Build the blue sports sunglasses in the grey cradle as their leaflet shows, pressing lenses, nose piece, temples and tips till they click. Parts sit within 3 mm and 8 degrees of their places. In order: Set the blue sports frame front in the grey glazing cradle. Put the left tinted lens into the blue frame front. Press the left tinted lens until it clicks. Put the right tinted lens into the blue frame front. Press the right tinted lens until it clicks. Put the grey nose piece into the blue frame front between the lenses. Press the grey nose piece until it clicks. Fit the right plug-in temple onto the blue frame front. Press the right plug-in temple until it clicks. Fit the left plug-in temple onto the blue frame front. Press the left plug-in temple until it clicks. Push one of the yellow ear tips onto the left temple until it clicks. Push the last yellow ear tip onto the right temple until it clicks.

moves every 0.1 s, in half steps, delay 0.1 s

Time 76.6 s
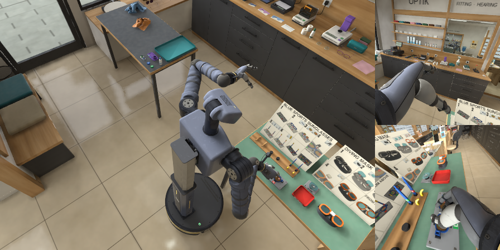C556 R656862402560566545555506417010t515529624i515565626m507543574r490540566l479539560e581838329 L600739495582558501476536410096t515512623i521394624m504394625r487393622l472396602e519756535

R593480503501494492500t500502500i500499500l501500500e558488504
R598482505501494492500t500504499i500497499m500500499r500501499l500500499e559486508
R592482504501496492500t500498501i499503501m500500499r500500499l500500499e553486511
R581486503501496492500t500498501m500500501r500500501l500500501
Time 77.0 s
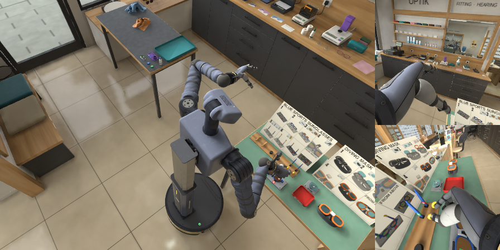C556 R675857403562562548559504419003t515533624i516559624m506543573r490541565l479539559e592835331 L600740495582558501476536410096t515512623i521394624m504394625r487393622l472396602e519756535

R567488502501496492500
R548494502502496493500
R530498501
R511498501500498497500
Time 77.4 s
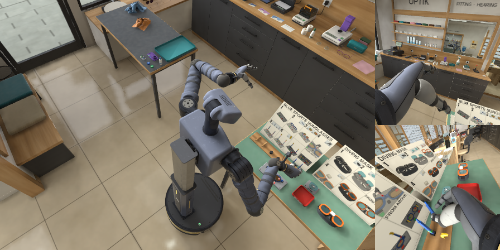C556 R690855404564558550561501421007t515531625i515562625m506543574r490541566l479539560e600833333 L600739495582558501476536410096t515512623i521394624m504394625r487393622l472396602e519756535

hold
hold
R500502500
hold
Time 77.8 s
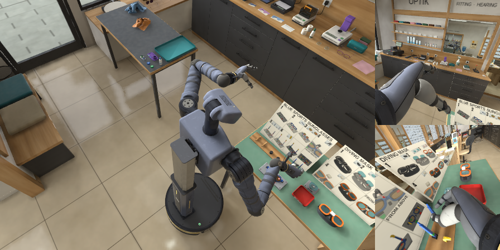C556 R692854404564557551562500422007t515531625i515562625m506543574r490541566l479539560e601833333 L600740495582558501476536410096t515512623i521394624m504394625r487393622l472396602e519756535

R500500500
R501502502
R504512505
R508518509
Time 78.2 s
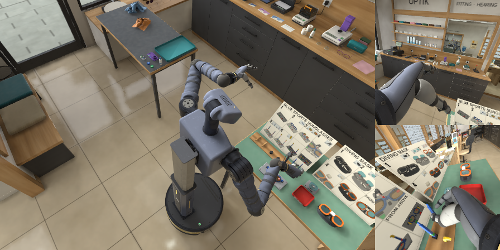C556 R692855404564557551562500422007t515531625i515562625m506543574r490541566l479539560e601833333 L600740495582558501476536410096t515512623i521394624m504394625r487393622l472396602e519756535

R508520509
R506518508498500501500
R507512505
R504506502
